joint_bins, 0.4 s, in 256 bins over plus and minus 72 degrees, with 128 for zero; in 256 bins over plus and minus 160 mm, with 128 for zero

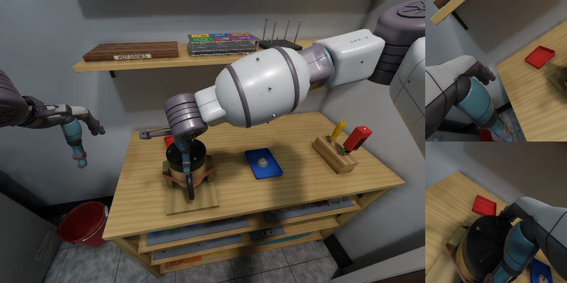R joints 128 31 -111 124 55 -76 102, 629 10 196, 0 0 -100, 100 -1 0, 119, tips 21 -33 141, 30 137 151, 6 133 153. L joints 114 73 -85 129 62 -74 60, 631 292 275, 0 0 -100, -100 0 0, 119, tips 22 14 152, 30 -130 154, 6 -130 154. Torso joints 474. Base. Head -10 42. Camera 202 -14 622, 73 -13 -67, -17 -99 0

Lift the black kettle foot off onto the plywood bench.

128 128 128 128 128 128 128 255 128 130 128 128 126 129 128 126 129 128 128 128 128 128 128 128 255 128 128 128 128 128 128 128 128 128 128 128 128 128 128 128
